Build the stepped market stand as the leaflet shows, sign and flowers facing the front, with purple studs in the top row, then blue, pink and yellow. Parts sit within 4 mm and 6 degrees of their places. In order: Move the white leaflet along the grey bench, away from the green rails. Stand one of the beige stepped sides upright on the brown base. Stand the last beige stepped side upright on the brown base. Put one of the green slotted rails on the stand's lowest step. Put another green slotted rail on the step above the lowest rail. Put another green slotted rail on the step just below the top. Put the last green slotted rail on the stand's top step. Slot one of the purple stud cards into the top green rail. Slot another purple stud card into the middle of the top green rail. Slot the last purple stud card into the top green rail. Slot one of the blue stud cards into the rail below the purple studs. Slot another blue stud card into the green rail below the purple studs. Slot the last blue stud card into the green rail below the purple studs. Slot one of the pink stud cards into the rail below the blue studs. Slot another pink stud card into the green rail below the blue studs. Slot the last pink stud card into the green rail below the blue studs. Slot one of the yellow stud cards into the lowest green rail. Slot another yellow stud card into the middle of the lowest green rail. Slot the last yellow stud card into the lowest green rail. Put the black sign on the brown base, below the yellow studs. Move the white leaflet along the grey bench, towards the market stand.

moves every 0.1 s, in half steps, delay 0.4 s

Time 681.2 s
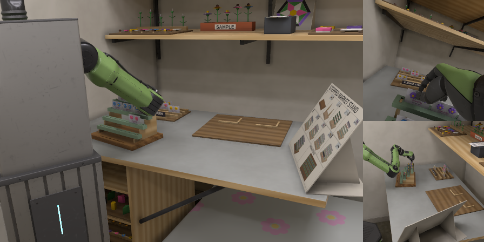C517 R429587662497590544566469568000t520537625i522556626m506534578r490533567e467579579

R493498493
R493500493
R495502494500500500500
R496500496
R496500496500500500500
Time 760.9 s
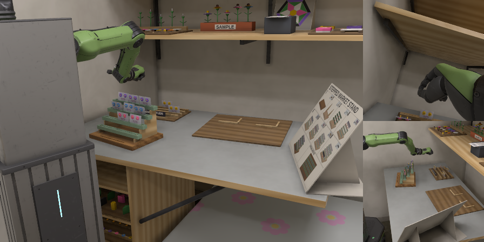C517 R436583718503570572553438558000t522547622i522559627m506534578r490533567e450519620

R417506413488496519500
R417502413488492519500
R418500412488490519500
R426502405486490516500
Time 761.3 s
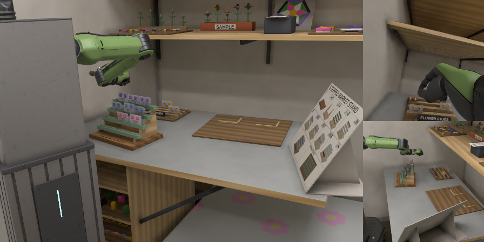C517 R419585697498573569562447558000t522547622i522559627m506534578r490533567e459532612

R442508402483492511500
R479524400481498500500
R518540406479504490500
R557550421481512477500
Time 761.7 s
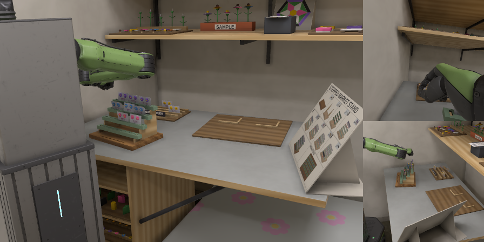C517 R400586678484577562565461565000t522547622i522559627m506534578r490533567e460550606

R581550441484516470500
R579540460488516470500
R562530475491512475500
R542522488494510483500
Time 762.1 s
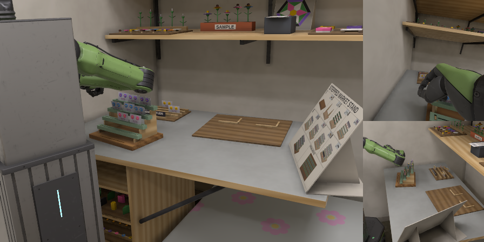C517 R395590656483584551565470570000t522547622i522559627m506534578r490533567e460562601

R526514493496508490500
R512508497
hold
hold
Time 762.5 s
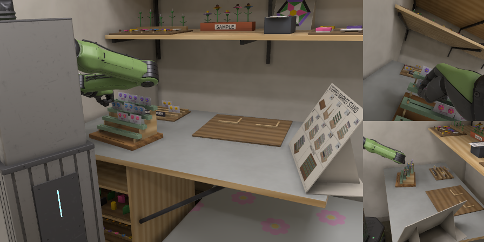C517 R412599646506590544565463567000t522547622i522559627m506534578r490533567e465554599

R499500498
R497498499
R486490509506496506500
R470480519511490514500
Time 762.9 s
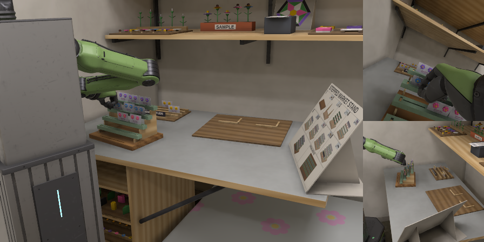C517 R415600645511590542566462565000t522547622i522559627m506534578r490533567e465554599

R448474530515484524500
R432470543516480530500
R433466566517476527500
R447464588518476517500
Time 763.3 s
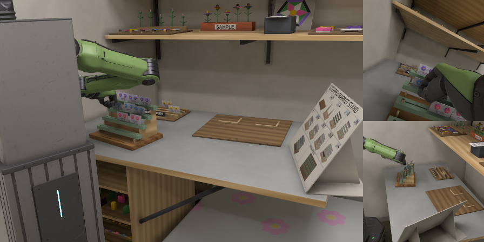C517 R413599647507589545565462565000t522547622i522559627m506534578r490533567e465553599

R487472603517482494500
R529482609516492473500
R557486606513498461500
R572486599512504455500
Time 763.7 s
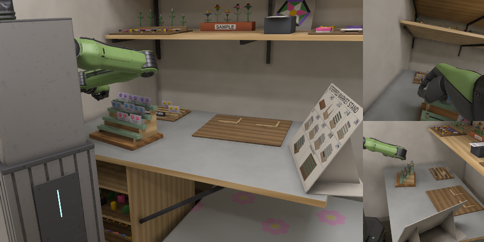C517 R399592659483582555561465571000t522547622i522559627m506534578r490533567e463546605

R579482595511506450500
R580476593511506450500
R579472592511508450500
R579468592512506452500
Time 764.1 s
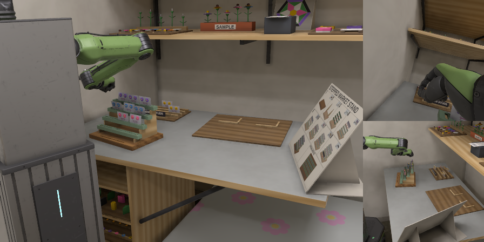C517 R407588682496578562548447569000t522547622i522559627m506534578r490533567e458530614

R578466593510506456500
R579466592508504460500
R584472589503504467500
R593480583498502478500
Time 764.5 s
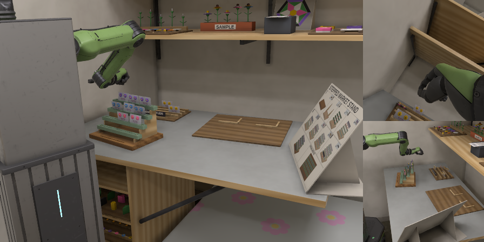C517 R425582703526568568528427562000t522547622i522559627m506534578r490533567e449518621

R605494568492502491500
R616508549486502504500
R625524522481504519500
R627534498479506530500
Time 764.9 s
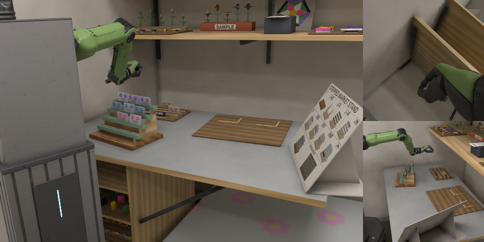C517 R443576723544556570509420559000t522547622i522559627m506534578r490533567e439515626

R622544475477508538500
R614552456476510541500
R603556442478512544500
R594560431479512549500
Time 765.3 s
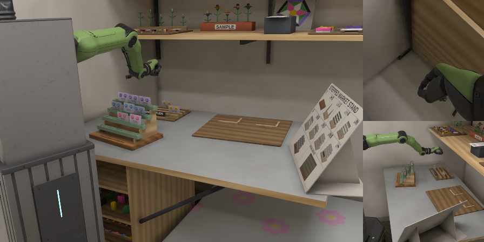C517 R468579732540567562516428568000t522547622i522559627m506534578r490533567e440520626

R578562422479512549500
R563560420481514548500
R543548430483512541500
R527536445487508532500
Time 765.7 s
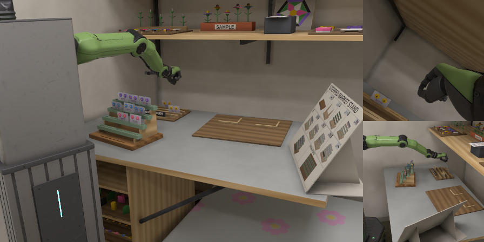C517 R490591721518586547541450576000t522547622i522559627m506534578r490533567e451526620

R514524463492506521500
R508514476496504512500
R502506489
R501502497498500501500
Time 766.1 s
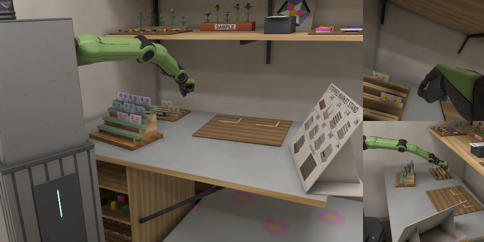C517 R502603705491594534560478577000t522547622i522559627m506534578r490533567e460532612

hold
hold
hold
hold
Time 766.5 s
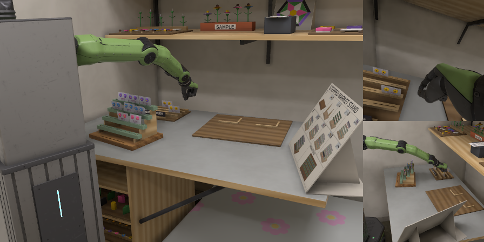C517 R503606700484593532564485576000t522547622i522559627m506534578r490533567e462534609

hold
R500498500
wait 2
R501500497
B502500492
B504500477
R503498498 B507500461
B510500448
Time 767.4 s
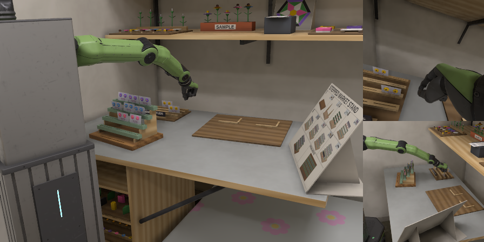C517 R503606700484594531564485576000t522547622i522559627m506534578r490533567e462534610

R503500498 B513499437
R500500497 B514499431
B514499431
B513499434
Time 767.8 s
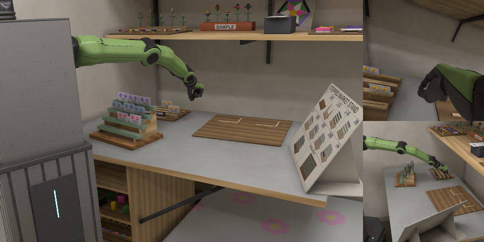C517 R514606693486594532568485572000t522547622i522559627m506534578r490533567e467534605

B511499439
B509499450
B507500465
R498498503 B504500481
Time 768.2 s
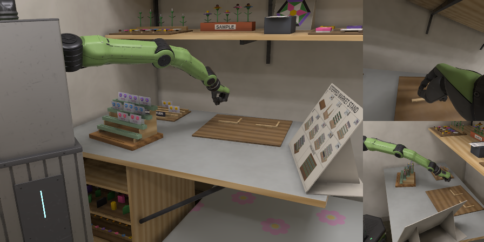C517 R545606667493594534581486557000t522547622i522559627m506534578r490533567e481535591

R497498505 B504500498
R495498504 B510500517
B520501536
R493500510 B528501551
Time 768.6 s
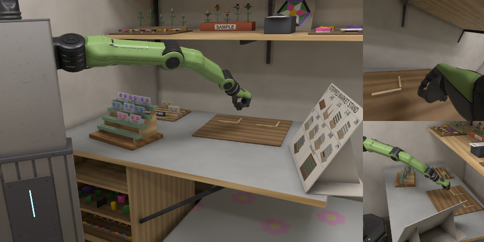C517 R564606643498594535589486544000t522547622i522559627m506534578r490533567e489535577

B532501556
R496500505 B530501552
B523501541
R504498493 B512500522
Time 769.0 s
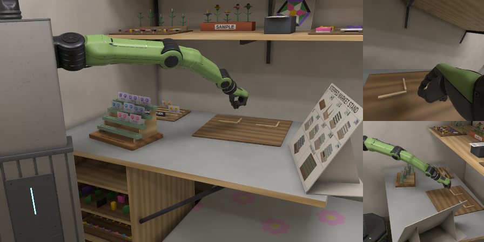C517 R558606655496593536587485547000t522547622i522559627m506534578r490533567e485534587

R506498492 B503500510
R507498490 B499500514
R501498496 B500500529
B500500545
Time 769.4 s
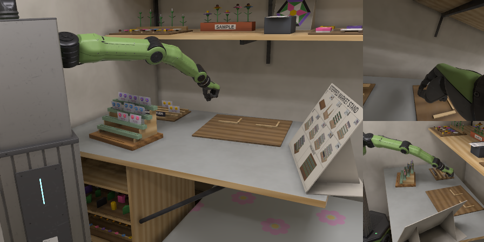C517 R529606695492594534579485560000t522547622i522559627m506534578r490533567e469534615

R491500508 B501500557
B501500565
B500500570
B500500571
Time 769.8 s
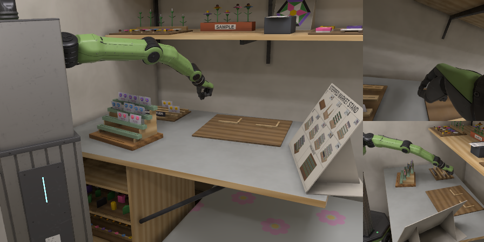C517 R521606702489593534575486564000t522547622i522559627m506534578r490533567e465534621

R498498501 B501500570
B501500564
B500500556
R503500497 B500500544
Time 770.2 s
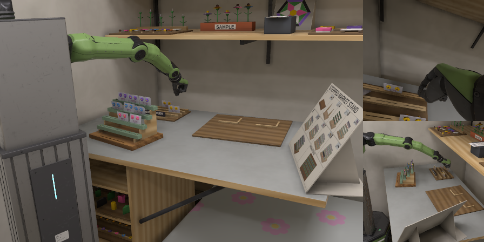C517 R486606730483594531562485577000t522547622i522559627m506534578r490533567e446534638

B500500530
R504500499 B500500516
R506500498
hold
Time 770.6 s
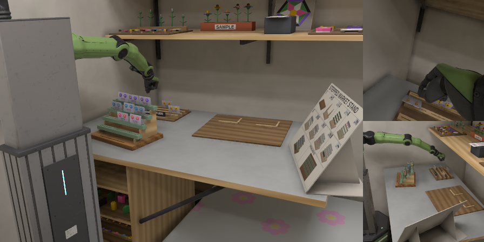C517 R445606750478594527546485588000t522547622i522559627m506534578r490533567e425534652

hold
hold
hold
R505484503497500503500
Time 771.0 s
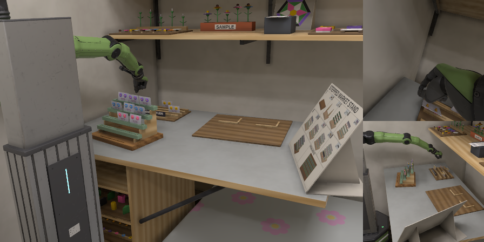C517 R432606754476594526540485590000t522547622i522559627m506534578r490533567e418534655

R517474501495500504500
R540496493500510500500
R558522483507520496500
R556522484507520496500
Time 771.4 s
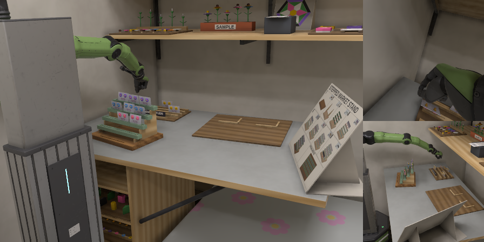C517 R433606753476594526540485590000t522547622i522559627m506534578r490533567e418534655

R542510488505514496500
R523502493
hold
hold
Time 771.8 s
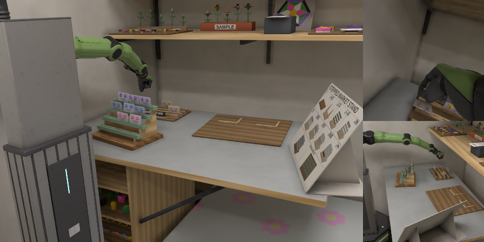C517 R441606752478593528547485587000t522547622i522559627m506534578r490533567e420535654

hold
hold
hold
R498500501
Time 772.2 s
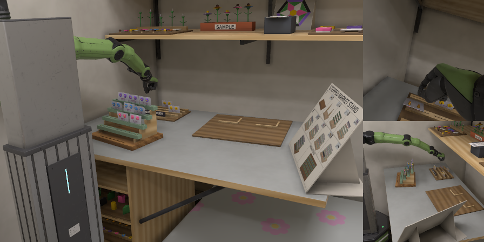C517 R447607750481593531552482584000t522547622i522559627m506534578r490533567e422536653

R496500501
hold
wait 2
R500504500
R500518500e500518500
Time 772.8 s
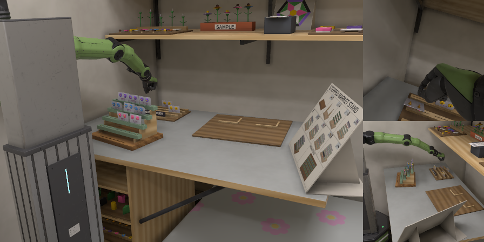C517 R447607751481593531552482584000t522547622i522559627m506534578r490533567e421536653

R500532500e500532500
R500540500e500540500
R500538500e500538500
R500524500e500524500
hold
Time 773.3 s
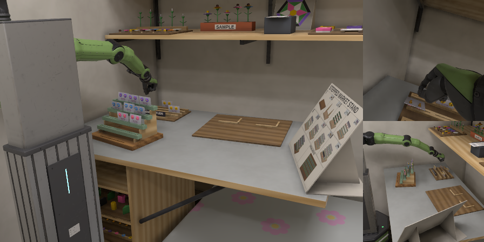C517 R447610751481593531552482584000t522547622i522559627m506534578r490533567e421538653

hold
hold
hold
hold
